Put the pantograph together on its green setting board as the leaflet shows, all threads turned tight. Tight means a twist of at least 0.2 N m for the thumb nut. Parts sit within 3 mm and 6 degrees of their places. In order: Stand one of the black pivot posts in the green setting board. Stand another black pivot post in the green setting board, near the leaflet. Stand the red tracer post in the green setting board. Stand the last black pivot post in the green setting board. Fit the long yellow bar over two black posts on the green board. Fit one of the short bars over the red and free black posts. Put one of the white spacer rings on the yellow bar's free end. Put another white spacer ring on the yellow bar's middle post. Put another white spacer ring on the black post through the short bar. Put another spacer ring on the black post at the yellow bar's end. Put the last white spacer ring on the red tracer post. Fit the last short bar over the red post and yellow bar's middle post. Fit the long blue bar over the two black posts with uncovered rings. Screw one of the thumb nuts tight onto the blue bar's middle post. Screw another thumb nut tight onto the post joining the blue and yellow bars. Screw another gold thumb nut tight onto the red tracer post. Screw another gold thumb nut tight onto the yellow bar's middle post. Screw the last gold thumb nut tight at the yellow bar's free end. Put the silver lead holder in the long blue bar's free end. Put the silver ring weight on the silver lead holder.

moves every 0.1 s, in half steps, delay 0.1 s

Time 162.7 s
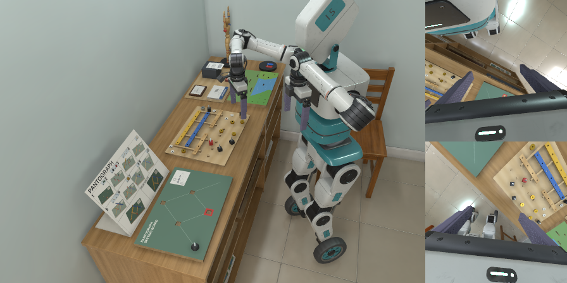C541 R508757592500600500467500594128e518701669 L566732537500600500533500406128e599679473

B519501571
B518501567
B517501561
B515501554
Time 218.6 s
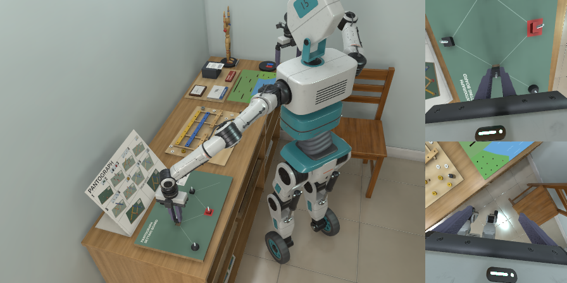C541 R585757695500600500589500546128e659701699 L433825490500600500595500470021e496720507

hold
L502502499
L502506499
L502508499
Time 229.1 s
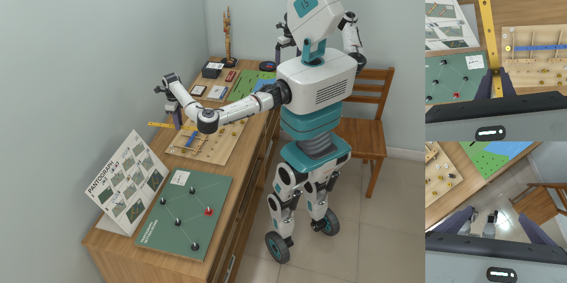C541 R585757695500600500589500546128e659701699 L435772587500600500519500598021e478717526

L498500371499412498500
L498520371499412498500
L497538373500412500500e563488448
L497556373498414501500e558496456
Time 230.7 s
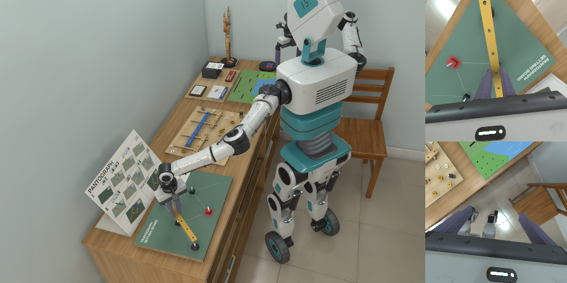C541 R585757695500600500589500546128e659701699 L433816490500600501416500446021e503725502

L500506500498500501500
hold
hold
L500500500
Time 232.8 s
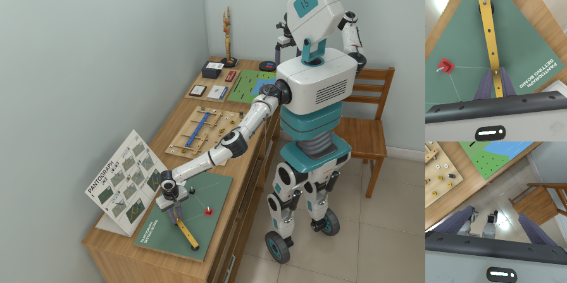C541 R585757695500600500589500546128e659701699 L433826490500600501416500446021e501730504

L500508500
L500508500
L500510500
hold
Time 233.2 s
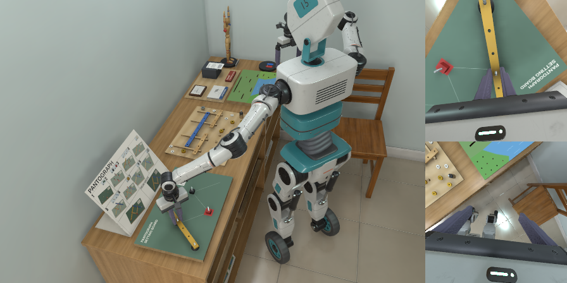C541 R585757695500600500589500546128e659701699 L433828490500600501416500446021e500731504

L500500500
hold
L500500500500500500500
hold
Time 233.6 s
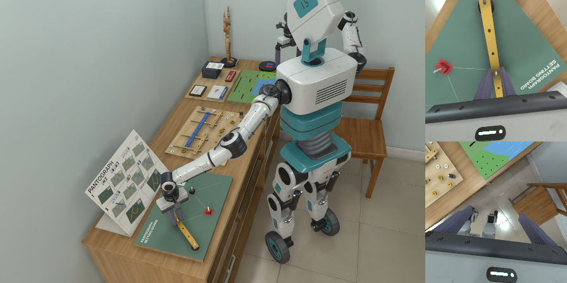C541 R585757695500600500589500546128e659701699 L433828490500600500416500446021e500731504

hold
hold
L500500500500500500515
hold
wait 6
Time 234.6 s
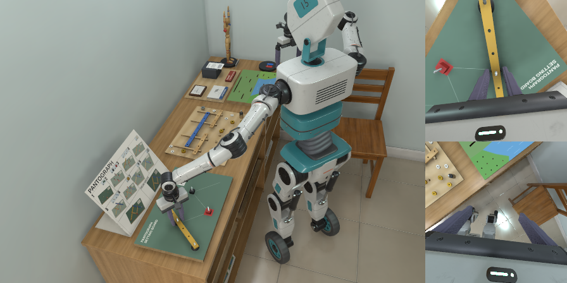C541 R585757695500600500589500546128e659701699 L433828490500600500416500446036e500731504

L500498500
L500488500
L500476500
L501460502
L502448510500502500500
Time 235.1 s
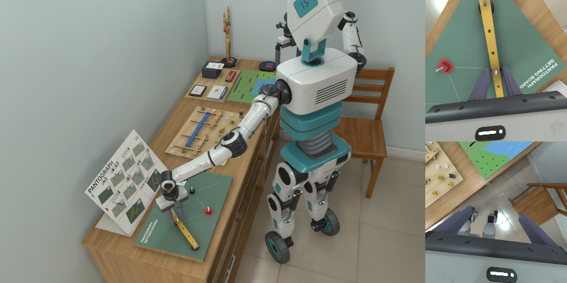C541 R585757695500600500589500546128e659701699 L433825490500600500416500446036e501729504

L505450528500506500500
L509462553499512498500
L512480582499518498500e514482492
L516494606502522499500
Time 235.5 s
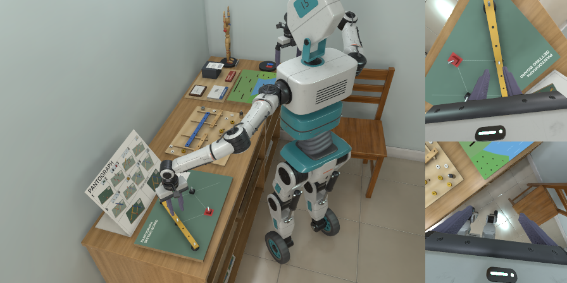C541 R585757695500600500589500546128e659701699 L434815496500600500413500450036e504721501

L520500620502524499500
L523500627500526500500
L521500632502526499500e479490513
L522500630502526499500e474504515
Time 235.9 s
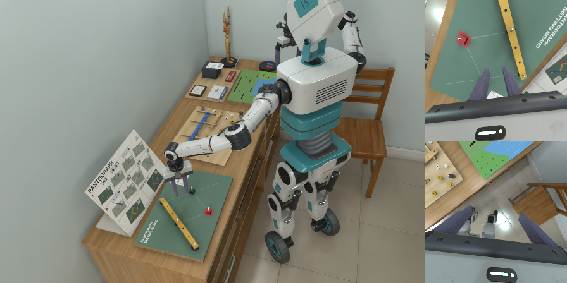C541 R585757695500600500589500546128e659701699 L439814525500600499405499469036e503717502

L522500630502528499500e465506521
L522500630502528499500e456504529
L522502630499526498500e445506540
L522500630500526500500e442508548
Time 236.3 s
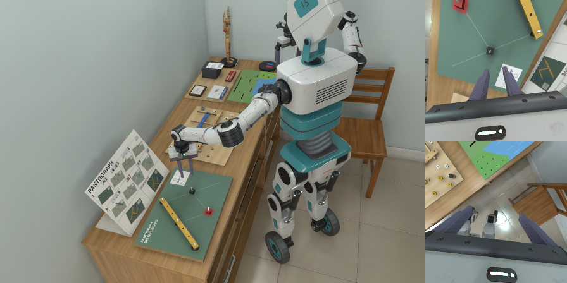C541 R585757695500600500589500546128e659701699 L443814551500600500401500487036e497718506

L522500630502526499500e442512553
L522500630502528499500e438516565
L521500632502528499500e438516574
L522500630500526500500
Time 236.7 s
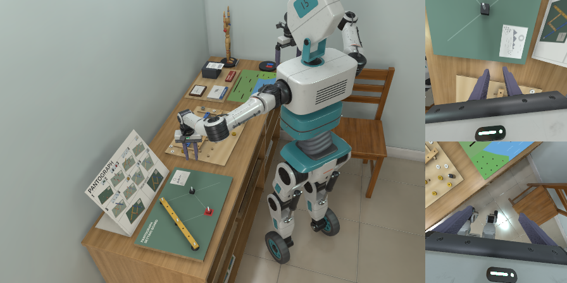C541 R585757695500600500589500546128e659701699 L448814580500600500400500508036e483720519

L521498628500526500500
L521500622502526499500
L519502607502522499500
L515504587502518499500
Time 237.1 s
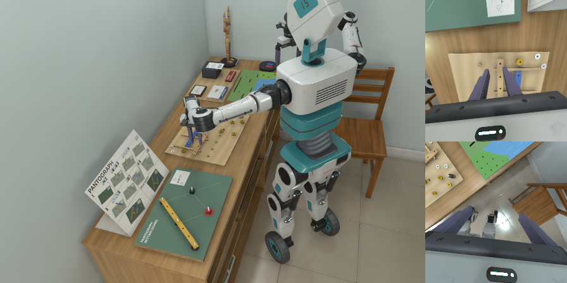C541 R585757695500600500589500546128e659701699 L453814608500600499404500528036e471724539

L509510557501512502500
L503514529501506502500
L503514512
L502512504
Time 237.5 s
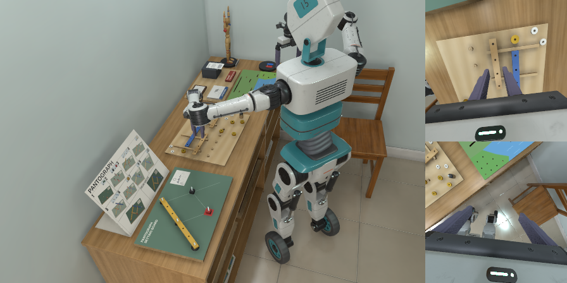C541 R585757695500600500589500546128e659701699 L455817622500600499407500537036e467727552

hold
hold
hold
L497512499
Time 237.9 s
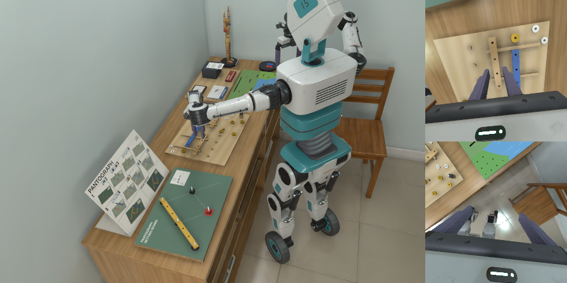C541 R585757695500600500589500546128e659701699 L455818622500600500407500537036e467727552

L497526499
L500538500e498500510
L502544499
L500538500502502499500
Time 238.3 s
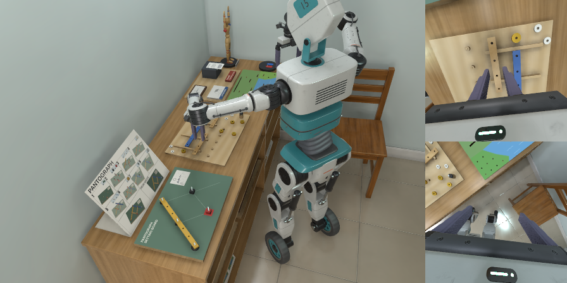C541 R585757695500600500589500546128e659701699 L455823622500600500407500537036e467727553

L499532498
L500520500500500500500
L501510502
hold
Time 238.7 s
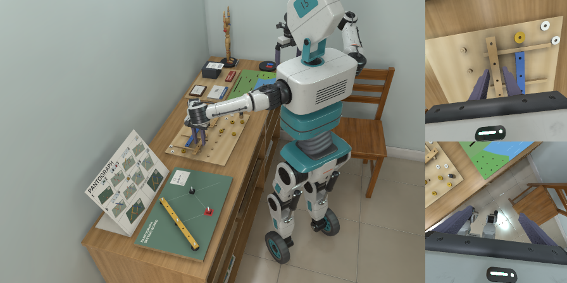C541 R585757695500600500589500546128e659701699 L455830622500600500407500538036e466729556

hold
L499500498500500500480
hold
L500500500
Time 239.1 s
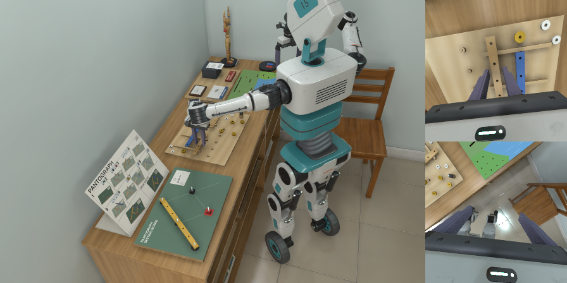C541 R585757695500600500589500546128e659701699 L455830622500600500407500538036e466729556

hold
hold
hold
L500500500500500500493
L500500500500500500504
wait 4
L500490500
L499476498
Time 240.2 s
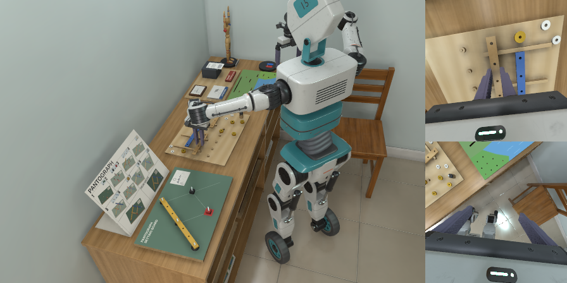C541 R585757695500600500589500546128e659701699 L455830622500600500407500538021e466729556

L501460491500496500500
L502448478500494500500
L501444452500488500500
L502450428500480500500
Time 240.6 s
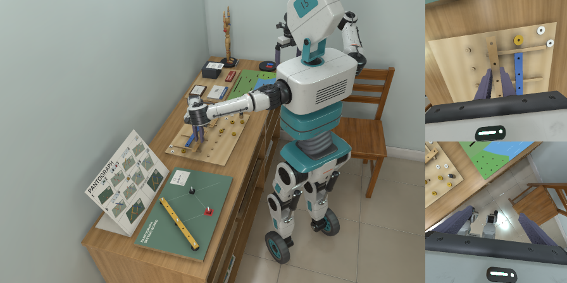C541 R585757695500600500589500546128e659701699 L455822619500600500406500535021e467727550

L503466403499474498500
L503482388499470498500
L504494379499468498500
L505498377497468499500e565482406
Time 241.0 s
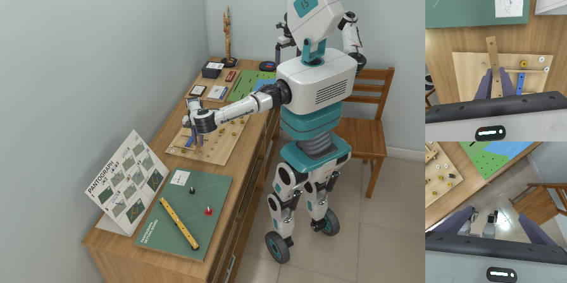C541 R585757695500600500589500546128e659701699 L456814599500600501401500517021e475722530

L504500375498466501500e571486416
L502500376500466500500e578484422
L504500375499468498500e580484432
L505502377497468499500e579480441
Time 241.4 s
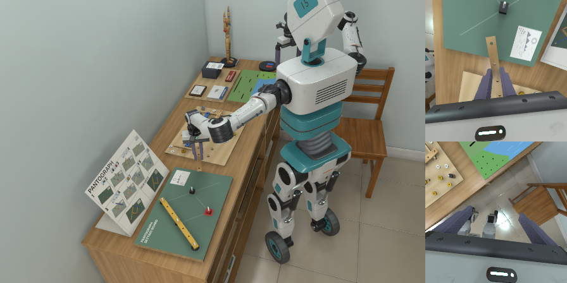C541 R585757695500600500589500546128e659701699 L456814571500600501400500491021e491718511

L503500377498466501500e576482453
L504500375500466500500e578484459
L503500377500468500500e569488469
L504500386497470499500e561496475
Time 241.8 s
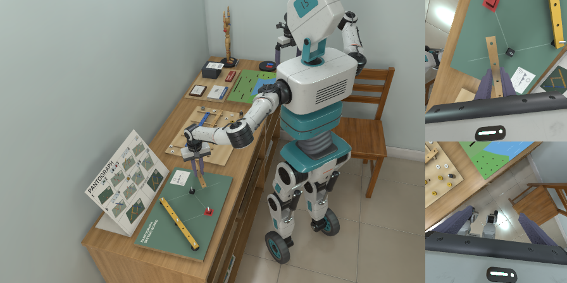C541 R585757695500600500589500546128e659701699 L457814540500600501407500463021e513714498

L503504403497474499500e543496484
L501508424498480501500e528498490
L501512452498486501500
L500516474
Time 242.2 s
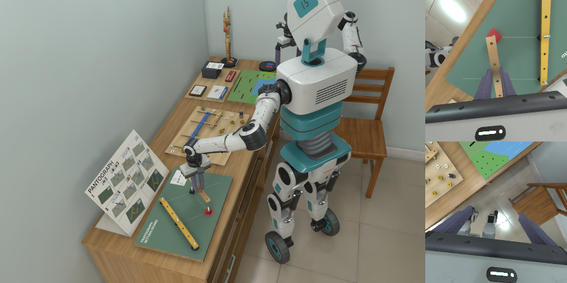C541 R585757695500600500589500546128e659701699 L458815521500600500415500447021e520714495

L500516489500498500500
L499510498
L499506503
hold
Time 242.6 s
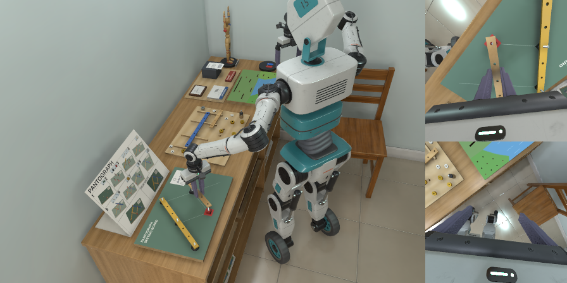C541 R585757695500600500589500546128e659701699 L458818518500600500416500445021e520715495

L500500500
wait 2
L500502500
L500506500
L500508500
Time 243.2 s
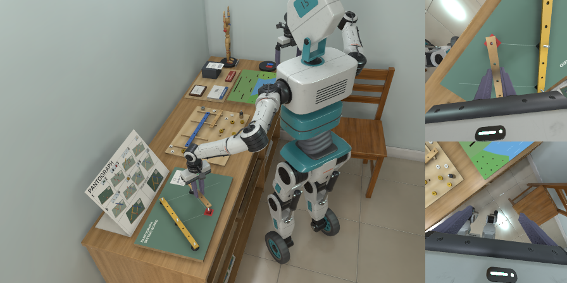C541 R585757695500600500589500546128e659701699 L458818519500600500416500445021e519715495

L500508500
L500508500
L500508500
L500508500
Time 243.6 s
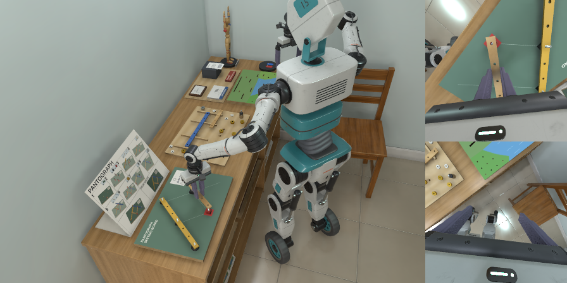C541 R585757695500600500589500546128e659701699 L458820519500600500416500445021e519716495

L500508500
L500510500
L500510500
L500510500
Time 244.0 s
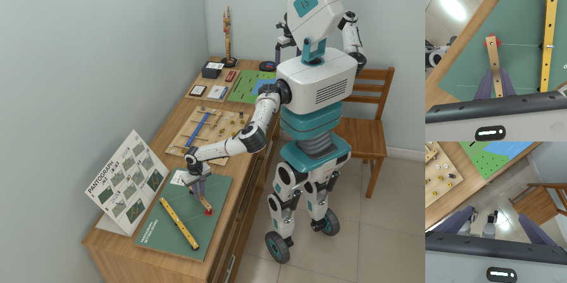C541 R585757695500600500589500546128e659701699 L458822519500600500416500445021e518716495

L500510500
L498510501
L498510501
L500510500
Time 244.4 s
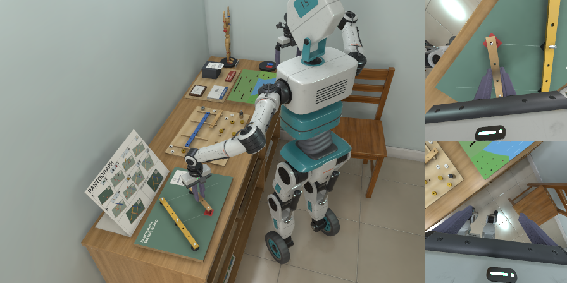C541 R585757695500600500589500546128e659701699 L458825519500600500416500445021e517717496

L502510499
L502508499
L500508500e504508498
L500510500
